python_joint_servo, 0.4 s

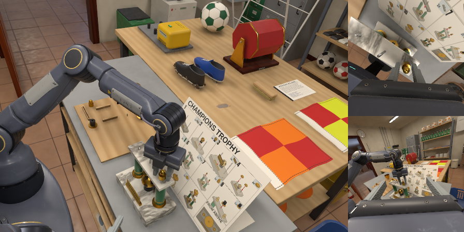R joints 19 -18 -45 120 58 92 64, 283 -344 357, 75 66 -7, 65 -75 -12, 110. L joints -23 57 40 68 135 -85 100, 451 -122 190, 0 0 -100, 57 -82 0, 33. Torso joints 540. Base. Camera 155 -562 876, 44 62 -65, 86 -50 10
right.servo_j([0.325, -0.318, -0.792, 2.089, 1.015, 1.606, 1.114])
right.gripper.move(0.110)
left.servo_j([-0.397, 0.991, 0.698, 1.195, 2.359, -1.480, 1.748])
left.gripper.move(0.033)
torso.move(0.540)
base.move(0.000, 0.000, 0.000)

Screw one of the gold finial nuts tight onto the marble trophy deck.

right.servo_j([0.324, -0.317, -0.793, 2.088, 1.016, 1.606, 1.114])
left.servo_j([-0.482, 0.947, 0.519, 1.189, 2.493, -1.425, 2.628])
left.gripper.move(0.000)
